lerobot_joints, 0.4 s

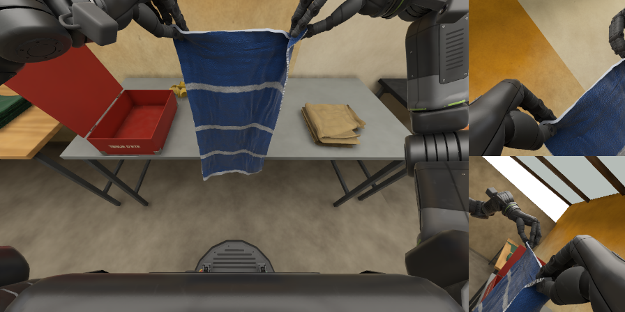R joints 76 39 -29 83 128 -76 -41, 471 -130 500, 7 72 -69, 0 69 73, 0, tips 15 40 125, 22 51 126, 4 51 127, -12 47 122, -28 49 109. L joints 103 59 -68 126 55 -49 54, 469 110 500, 61 -38 -69, -59 36 -72, 0, tips 14 -42 124, 22 -52 126, 6 -54 127, -13 -47 121, -28 -49 110. Torso joints 316. Base. Head 0 52. Camera 79 0 599, 60 0 -80, 0 -100 0
{"right_j1.pos": 75.8, "right_j2.pos": 38.8, "right_j3.pos": -28.7, "right_j4.pos": 83.4, "right_j5.pos": 127.6, "right_j6.pos": -75.8, "right_j7.pos": -40.6, "right_grip.pos": 0, "right_thumb_x.pos": 14.5, "right_thumb_y.pos": 40.4, "right_thumb_z.pos": 124.8, "right_index_x.pos": 21.9, "right_index_y.pos": 51.1, "right_index_z.pos": 125.9, "right_middle_x.pos": 4.2, "right_middle_y.pos": 51.1, "right_middle_z.pos": 127.3, "right_ring_x.pos": -12.3, "right_ring_y.pos": 46.8, "right_ring_z.pos": 121.9, "right_little_x.pos": -28.0, "right_little_y.pos": 48.8, "right_little_z.pos": 109.0, "left_j1.pos": 103.2, "left_j2.pos": 59.4, "left_j3.pos": -68.0, "left_j4.pos": 126.1, "left_j5.pos": 55.3, "left_j6.pos": -49.1, "left_j7.pos": 54.5, "left_grip.pos": 0, "left_thumb_x.pos": 14.4, "left_thumb_y.pos": -41.6, "left_thumb_z.pos": 123.9, "left_index_x.pos": 21.5, "left_index_y.pos": -51.9, "left_index_z.pos": 126.1, "left_middle_x.pos": 6.0, "left_middle_y.pos": -54.3, "left_middle_z.pos": 127.2, "left_ring_x.pos": -12.8, "left_ring_y.pos": -46.8, "left_ring_z.pos": 121.2, "left_little_x.pos": -27.8, "left_little_y.pos": -48.9, "left_little_z.pos": 109.6, "t1.pos": 316.3, "forward.pos": 0.0, "left.pos": 0.0, "turn_left.pos": 0.0, "pan.pos": 0.1, "tilt.pos": 51.5}

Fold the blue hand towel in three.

{"right_j1.pos": 68.3, "right_j2.pos": 40.2, "right_j3.pos": -29.8, "right_j4.pos": 86.4, "right_j5.pos": 125.6, "right_j6.pos": -77.5, "right_j7.pos": -48.3, "right_grip.pos": 0, "right_thumb_x.pos": 21.3, "right_thumb_y.pos": 82.5, "right_thumb_z.pos": 100.2, "right_index_x.pos": 18.1, "right_index_y.pos": 25.4, "right_index_z.pos": 112.9, "right_middle_x.pos": 5.8, "right_middle_y.pos": 35.7, "right_middle_z.pos": 118.2, "right_ring_x.pos": -12.2, "right_ring_y.pos": 47.4, "right_ring_z.pos": 121.7, "right_little_x.pos": -27.8, "right_little_y.pos": 49.5, "right_little_z.pos": 109.0, "left_j1.pos": 97.1, "left_j2.pos": 60.7, "left_j3.pos": -73.1, "left_j4.pos": 130.7, "left_j5.pos": 46.5, "left_j6.pos": -49.5, "left_j7.pos": 59.0, "left_grip.pos": 0, "left_thumb_x.pos": 20.9, "left_thumb_y.pos": -81.5, "left_thumb_z.pos": 99.8, "left_index_x.pos": 18.3, "left_index_y.pos": -26.2, "left_index_z.pos": 113.2, "left_middle_x.pos": 4.8, "left_middle_y.pos": -39.1, "left_middle_z.pos": 118.9, "left_ring_x.pos": -12.8, "left_ring_y.pos": -46.8, "left_ring_z.pos": 121.2, "left_little_x.pos": -27.8, "left_little_y.pos": -49.3, "left_little_z.pos": 109.5, "t1.pos": 315.5, "forward.pos": 0.0, "left.pos": 0.0, "turn_left.pos": 0.0, "pan.pos": 0.0, "tilt.pos": 51.4}
